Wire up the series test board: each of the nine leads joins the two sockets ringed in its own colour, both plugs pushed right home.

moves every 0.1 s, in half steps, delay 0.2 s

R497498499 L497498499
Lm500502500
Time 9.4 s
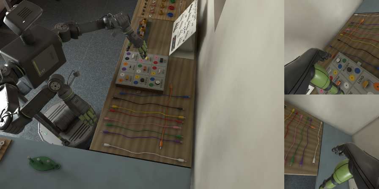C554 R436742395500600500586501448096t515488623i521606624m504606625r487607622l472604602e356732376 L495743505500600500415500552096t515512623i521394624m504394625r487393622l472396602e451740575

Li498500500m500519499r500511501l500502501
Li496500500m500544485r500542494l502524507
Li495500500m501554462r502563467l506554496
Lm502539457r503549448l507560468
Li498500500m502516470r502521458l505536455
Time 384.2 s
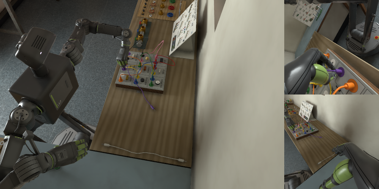C554 R431716342483587547594500535096t515488623i521606624m504606625r487607622l472604602e368730300 L475791523521597487550501587000t513463624i517445625m506456569r490459561l478460555e409739561

L486466504i499495500r500500502l500500501
L483458503503492501500i500498500r500501501
L488454500509478504500r500501501
L495450496513470506500i500501500
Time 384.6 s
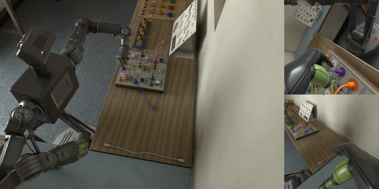C554 R432716342483587547594500535096t515488623i521606624m504606625r487607622l472604602e368730300 L473786524520597488549501587014t515473624i515433625m506456574r490458565l479461559e406739561

L501448490513468509500r500501501e496500500
L506450487513466509500e507498500
L511450484513466509500
L514454477512466511500
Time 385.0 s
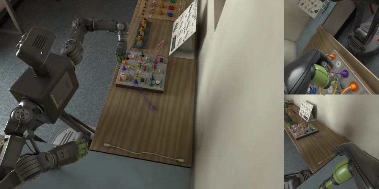C554 R431716342483587547594500535096t515488623i521606624m504606625r487607622l472604602e368730300 L472776524517598499532495595014t515474624i515433625m506456574r490459566l479461559e404739561

L520460468510466512500
L526468462509466511500
L528476459507466512500
L529480456509466514500
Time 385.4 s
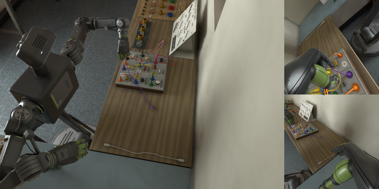C554 R431716342483587547594500535096t515488623i521606624m504606625r487607622l472604602e368730300 L475766520508599511507488599014t515474624i515433625m506456574r490460566l479461559e410736561

L531484455507466515500
L531488455504466514500
L532492456501464513500
L532494454501464513500
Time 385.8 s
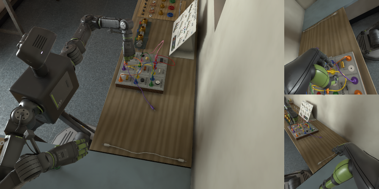C554 R431716342483587547594500535096t515488623i521606624m504606625r487607622l472604602e368730300 L481762511494598518483481597014t515474624i515433625m506456574r490460566l479461559e421731560

L532496454501466513500
L532498456499466513500
L532500456496466512500
L532500456496466512500
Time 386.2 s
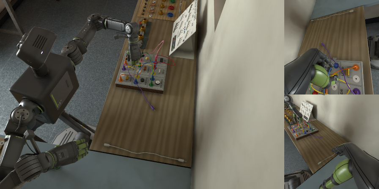C554 R432716342483587547594500535096t515488623i521606624m504606625r487607622l472604602e368730300 L488760501478596515460477589014t515474624i515433625m506456574r490460566l479461559e433727557

L530500457493466511500
L530502457492464510500
L529504456491464508500
L528508459490466506500
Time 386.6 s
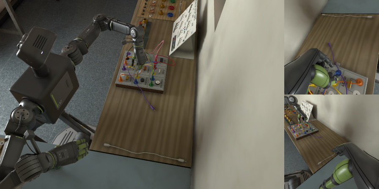C554 R432716342483587547594500535096t515488623i521606624m504606625r487607622l472604602e368730300 L495761491466594504441475577014t515474624i515433625m506456574r490460566l479461559e441725554

L528512461490466506500
L526514462489464505500
L523516462486464504500
L521518463487466501500e504498495
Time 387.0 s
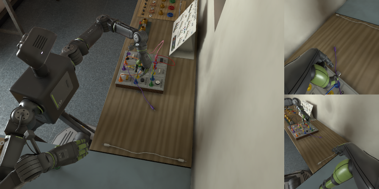C554 R432716342483587547594500535096t515488623i521606624m504606625r487607622l472604602e368730300 L502763480461591485422476558014t515474624i515433625m506456574r490460566l479461559e447725551

L521520466487466499500e502496496
L520524468487464499500
L519528469486464500500
L517530470486466497500
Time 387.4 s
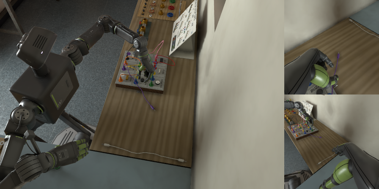C554 R432716342483587547594500535096t515488623i521606624m504606625r487607622l472604602e367730300 L507767472465589469411479540014t515474624i515433625m506456574r490460566l479461559e448724550

L515532474488466496500
L513534475487464494500
L511536476489464493500
L508538479489464493500
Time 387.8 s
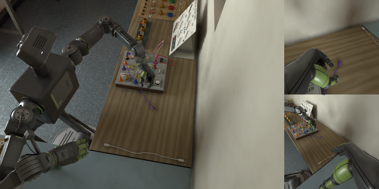C554 R432716342483587547594500535096t515488623i521606624m504606625r487607622l472604602e367730300 L512774465477585453403483517014t515474624i515433625m506456574r490460566l479461559e449726550

L509540480489464493500
L507540481489464490500
L505540482489464490500
L505540485489464490500
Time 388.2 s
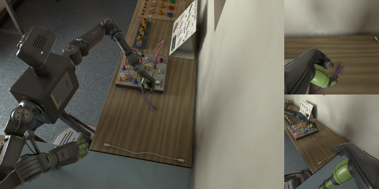C554 R432716342483587547594500535096t515488623i521606624m504606625r487607622l472604602e367730300 L516784459498581441401489489014t515474624i515433625m506456574r490460566l479461559e452729547

L505540485491464489500
L504542488493464488500
L502540489493464488500e536532463
L501536490493468488500
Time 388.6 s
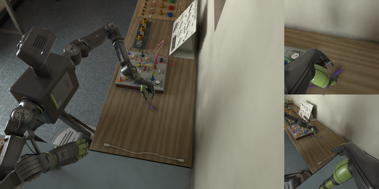C554 R432716342483587547594500535096t515488623i521606624m504606625r487607622l472604602e367730300 L517792455517576438406494466014t515474624i515433625m506456574r490460566l479461559e456733544

L501528490494474490500
L500518496497482495500
L499508498499492498500
L498500501
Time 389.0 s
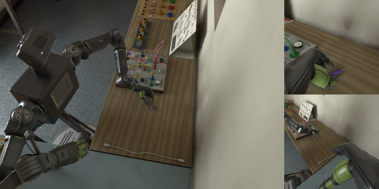C554 R432717342483586547594500535096t515488623i521606624m504606625r487607622l472604602e368730300 L519800453538571441416499446014t515474624i515433625m506456574r490460566l479461559e463741536

hold
hold
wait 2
L498500504
hold
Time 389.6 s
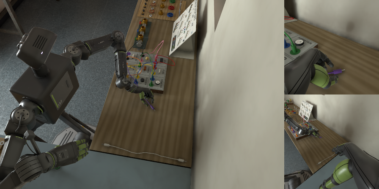C554 R432717342483586547594500535096t515488623i521606624m504606625r487607622l472604602e368730300 L519801453541571442418500443014t515474624i515433625m506456574r490460566l479461559e464742535

hold
hold
L506506494
L513514487
L515520483500502500500
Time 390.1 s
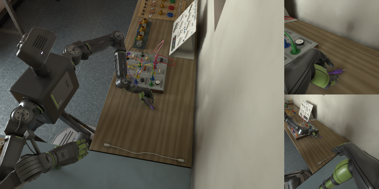C554 R432717342483586547594500535096t515488623i521606624m504606625r487607622l472604602e368730300 L519801453540571442418500443014t515474624i515433625m506456574r490460566l479461559e464742535

L514524484
L510520489
L502514496
L498510501t499499500i500499500
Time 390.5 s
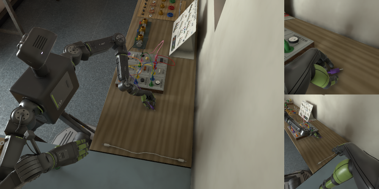C554 R432717342483586547594500535096t515488623i521606624m504606625r487607622l472604602e368730300 L522806450540571442418500443014t515474624i515433625m506456574r490460566l479461559e467745531

hold
Li499498500
hold
Lt499497500i500502500
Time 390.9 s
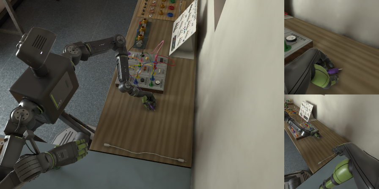C554 R431716342483587547594500535096t515488623i521606624m504606625r487607622l472604602e368730300 L523807449541570441418500443013t517473624i516434625m506456574r490460566l479461559e467746530

L500506500t499493499i500507499m500500498r500500498l500500498
L500504500t499489497i501511497m500500497r500500497
L499504498t499490497i501511497m500500497r500500497l501500497
Lt499493498m500500497r500500497
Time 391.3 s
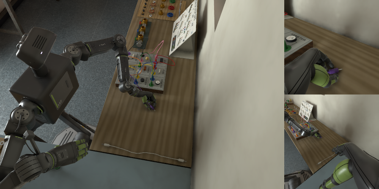C554 R431716342483587547594500535096t515488623i521606624m504606625r487607622l472604602e368730300 L523807449540570442418500443008t517469624i516437625m506456573r490460565l479461558e467746530

Lt499495499m500500497r500500497l501499498
Lm500500497r500500497l500500498
Lt499494499m500500497r500500497l500500498
L498500501i501506499m500500497l500500498
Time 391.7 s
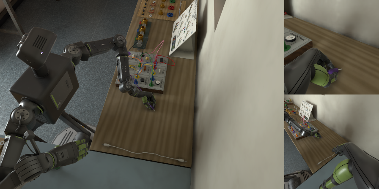C554 R432716342483586547594500535096t515488623i521606624m504606625r487607622l472604602e368730300 L523807449540570442418500443002t517466623i516441624m507456569r490460561l479460555e467746530

L498498501m500500497r500499497l500499498
L498496501
L498490501t499492498i501508498m500499497l500499498
L498482501t499495499i500504499r499499499
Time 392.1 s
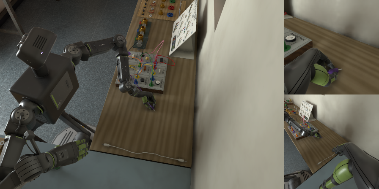C554 R432717342483586547594500535096t515488623i521606624m504606625r487607622l472604602e368730300 L523807449540571442418500443002t517466623i516441624m507456565r491459557l479459552e467746530

L498476501t499498500i499502500m500499500r499498500l500499500
L498474501m500501502r499499501l500500501
L498482501t500497499i501503499m500501503r500500502l500500502
Lt500496499i501504499l501501502
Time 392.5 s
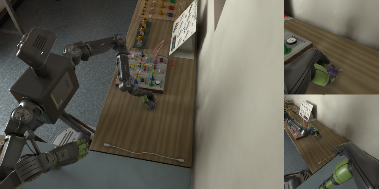C554 R432716342483586547594500535096t515488623i521606624m504606625r487607622l472604602e368730300 L523804449540571442418500443003t515466624i516441625m507455563r490458557l478459551e467745531

L499498503m500500502
Lr500500501
L499494503502502499500t500495499i500506498
L498478501504508502500t501494499i501507498m500500499r500499499
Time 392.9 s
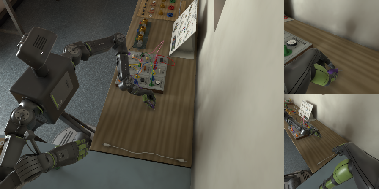C554 R432717342483586547594500535096t515488623i521606624m504606625r487607622l472604602e368730300 L523802449540571442418500443002t515466624i516441625m507456566r490458559l479459553e467744531

L500460500508514505500l500499499
L501438502513520506500t501493498m500499498r500499498
L501424502517524508500l500499499
L500414500517528508500l500500499e492444517
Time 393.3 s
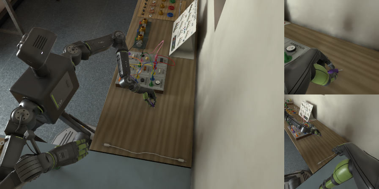C554 R432716342483586547594500535096t515488623i521606624m504606625r487607622l472604602e368730300 L523796449534574442414500450002t515466624i516442625m507456566r490458558l479459553e466741533

L500410500519530507500
L499410506520532506500
L495412510522532505500
L488420529522530505500
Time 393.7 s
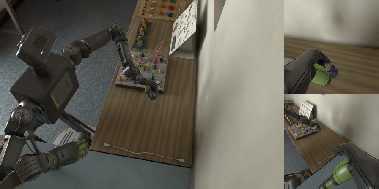C554 R432716342483586547594500535096t515488623i521606624m504606625r487607622l472604602e367730300 L523776449515585449404501472002t515465624i516442625m507455565r490457557l478459552e463727538

L481430548521532503500
L476446563522532501500
L471456570523532499500
L469466574522532498500
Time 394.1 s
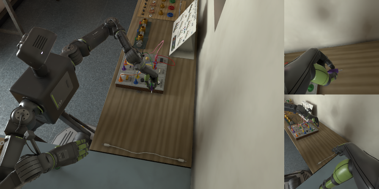C554 R432717342483586547594500535096t515488623i521606624m504606625r487607622l472604602e367730300 L519762457504591459400501493002t515465624i516442625m507455565r490457557l478459552e459723542

L470474576522532498500
L468480577521532496500
L468484577522532493500
L466488578522532493500
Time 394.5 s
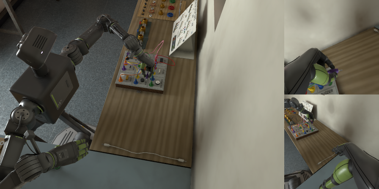C554 R432716342483586547594500535096t515488623i521606624m504606625r487607622l472604602e367730300 L512756474498597475401502517002t515465624i516442625m507455565r490457557l478459552e447723551

L466490578521530492500
L466492581520530490500
L465494579520532490500e435524520
L466496578519532488500e436530515
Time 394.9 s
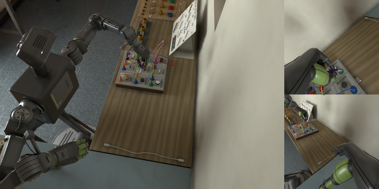C554 R432716342483586547594500535096t515488623i521606624m504606625r487607622l472604602e367730300 L505753491500600491408503539002t515465624i516442625m507455565r490457557l478459552e433727557

L466498578519532488500
L465500579518532487500
L465502579515532486500
L466502581514530484500
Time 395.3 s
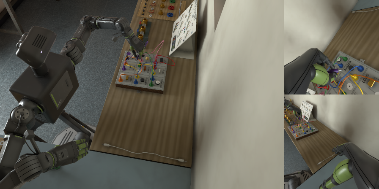C554 R432716342483587547594500535096t515488623i521606624m504606625r487607622l472604602e367729300 L496753511510599505423505563002t515465624i516442625m507455565r490457557l478459552e415734561

L466502581515530483500
L468502580514532484500e449536494
L468504580513532483500
L468506580512532481500
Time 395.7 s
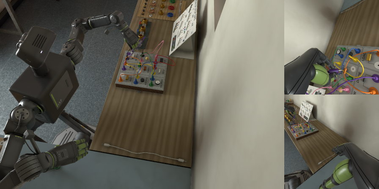C554 R431716342483587547594500535096t515488623i521606624m504606625r487607622l472604602e367730300 L490754527523597511438506578002t515465624i516442625m507455565r490457557l478459552e404739560

L468508580510532482500
L469512581507532481500
L470516580506530480500t501492498i501508498m500500499r500500499e484530489
L474528578506530480500t501493498i500507498e491530489
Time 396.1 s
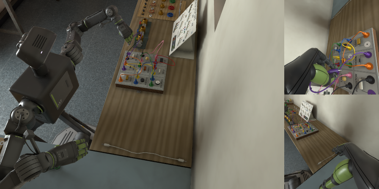C554 R431716342483587547594500535096t515488623i521606624m504606625r487607622l472604602e367730300 L483755545539592510459507591002t515465624i516442625m507455565r490457557l478459552e394746558

L480540569506532480500t501492498e497524492
L491558546504532481500t501493498e501526490
L504574521502530480500e505530490
L507580507502530480500e506534487
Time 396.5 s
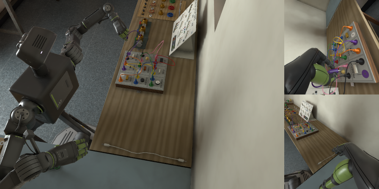C554 R431716342483587547594500535096t515488623i521606624m504606625r487607622l472604602e367730300 L478763561555583502483509598002t515465624i516442625m507455564r490458557l478459552e391753556

L503578505500528481500
L502566503499524484500
L501554502499520487500
L500540500501516490500i501507498
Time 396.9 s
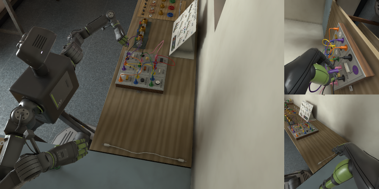C554 R431716342483587547594500535096t515488623i521606624m504606625r487607622l472604602e367730300 L479782562567573487508510599002t516465624i516442625m507455564r490458557l478459552e394761553

L500530500500512493500
R501500497 L500514500
L502502499t500492498
hold
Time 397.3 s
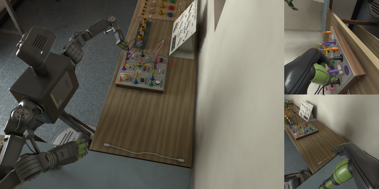C554 R431716342483587547594500535096t515488623i521606624m504606625r487607622l472604602e367730300 L479788562570569481517510598002t516465624i516442625m507455564r490458557l478459552e396763552

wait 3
L501498497
hold
L501498497
hold
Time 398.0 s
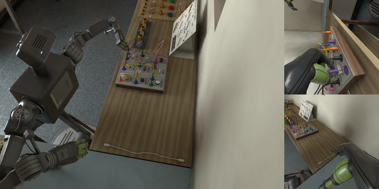C554 R431716342483587547594500535096t515488623i521606624m504606625r487607622l472604602e367730300 L480788562570569481517510598001t515465624i516442625m507455564r490458557l478459552e396763552

hold
L502500499t500493498
L500506500501500494500t500494498i501506498
L500512500502502489500m500500501r500500501
L500514500501502490500
L502510499t501494498i501505498m500501501l501500501
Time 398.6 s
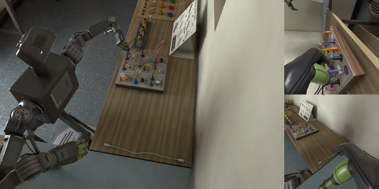C554 R431716342483587547594500535096t515488623i521606624m504606625r487607622l472604602e367730300 L480789562571568481517509598002t515465624i516442625m507455564r490458557l478459552e396764552

L502508499t501495499m500501501
L502506499r500500501
L500504500
L499502498m500500501
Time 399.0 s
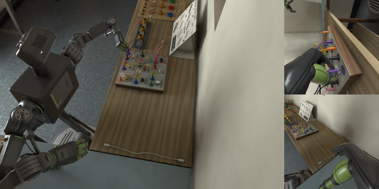C554 R431716342483587547594500535096t515488623i521606624m504606625r487607622l472604602e367730300 L480792562573565481519508598001t515465624i516442625m507456565r490458558l479459552e395766551

L501502497
L502502496
L502502499
hold
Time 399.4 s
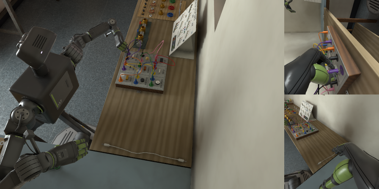C554 R431716342483587547594500535096t515488623i521606624m504606625r487607622l472604602e367730300 L480793562574565481519508598002t515466624i516442625m507456566r490458558l479459553e395766550

L500500500t501494498l500501501
L498500501t502492498i501506499
L499502498t502491497i501507498m500499499r500500499l500500499
Lt501495499i500505499
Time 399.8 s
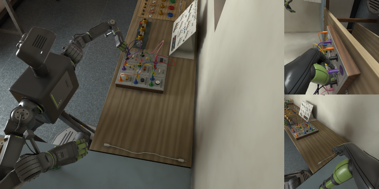C554 R431716342483587547594500535096t515488623i521606624m504606625r487607622l472604602e367730300 L480793562573565481519508598001t515465624i516442625m507456566r490458559l479459553e395766550

Lt501494498i500506498
L503500498t502493498i501508498
Lt502492497i501509497m499500499r499500499
L502500499t503491497i502510496m500500498r499499499l500499499
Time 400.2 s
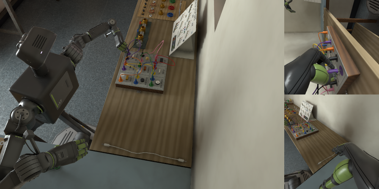C554 R431716342483587547594500535096t515488623i521606624m504606625r487607622l472604602e367730300 L480793562574565481519508598001t514465624i516441625m507455565r490458558l478459552e395766550

Lt503489497i502511496m500500498
Lr500499499
hold
L502500499506500498500t502488496
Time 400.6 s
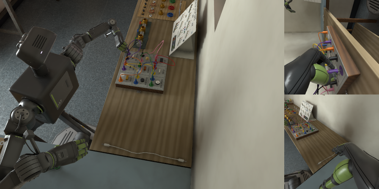C554 R431716342483587547594500535096t515488623i521606624m504606625r487607622l472604602e367730300 L480793562573565481519508598001t515465624i516442625m507455563r490457557l478458551e395766550

L502502499515500498500i501511496
L502504499517500497500
L502506499
hold
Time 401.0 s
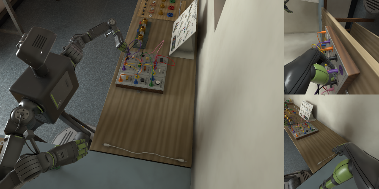C554 R431716342483587547594500535096t515488623i521606624m504606625r487607622l472604602e367730300 L480793562574565484519503598000t515464624i516442625m507455563r490457556l478458551e394766550

hold
hold
hold
hold
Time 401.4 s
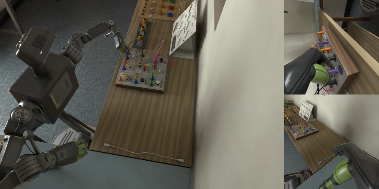C554 R431716342483587547594500535096t515488623i521606624m504606625r487607622l472604602e367730300 L480793562575565487519499598000t514464624i516442625m507455563r490457556l478458551e393766550

hold
L504504502t503487496i502514495
hold
Lt504486495i503515495
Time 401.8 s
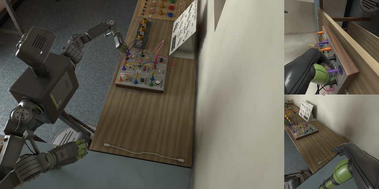C554 R431716342483587547594500535096t515488623i521606624m504606625r487607622l472604602e367730300 L480793562575565487519499598000t514464624i516442625m507455563r490457556l478458551e393766550

L502506503
L502508503
hold
Lt500493498i500507497
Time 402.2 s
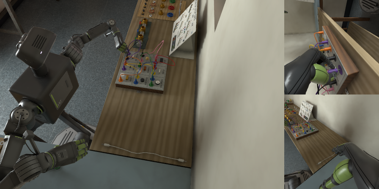C554 R431716342483587547594500535096t515488623i521606624m504606625r487607622l472604602e367730300 L480794562575565487519499598000t515461623i517445625m507455563r490457556l478458551e393766550

hold
L502498499t499502502i499499502m499501511r500503510l501503508
Lt499501502
Lt500499501i500502501
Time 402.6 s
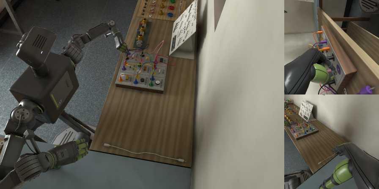C554 R431716342483587547594500535096t515488623i521606624m504606625r487607622l472604602e367730300 L480795563575565487519499598000t515459623i517448624m507455563r490457557l478458551e393766550

Lm500500503l500500502
Lt501493498i502508497m501500500r500500499
Lt501487496i502514495m500500497r500500497l500500498
Lt501489496i502511496l501499497
